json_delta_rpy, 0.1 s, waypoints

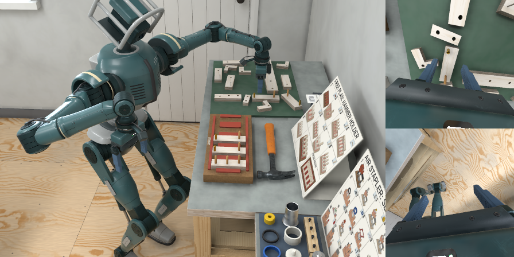R 344 -338 1042, 0 0 -100, 0 -100 0, 110. L 381 478 943, 0 1 -100, -46 89 1, 58. Base. Camera 1162 -1087 1899, -50 66 -56, 81 59 -3

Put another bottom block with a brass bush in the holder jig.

{"right": {"position": {"x": 0.0, "y": -0.2, "z": -0.2}}, "left": {"position": {"x": -0.6, "y": 0.9, "z": -25.6}}, "base": {"forward": -0.1, "left": 0.3, "turn_left": 0.0}}
